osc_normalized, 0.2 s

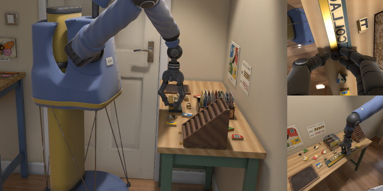R 523 -133 866, 0 0 -100, 100 -7 0, 25, tips 0 -24 176, 15 22 178, -15 23 178. Base. Camera 824 -1874 1414, -24 93 -28, 97 26 3

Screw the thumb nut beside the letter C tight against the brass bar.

[0.000, 0.000, 0.000, 0.001, 0.002, -0.073, 0.78, 0.000, 0.029, 0.000, 0.000, -0.022, 0.001, 0.000, -0.021, 0.000, 0.000, 0.000, 0.000]
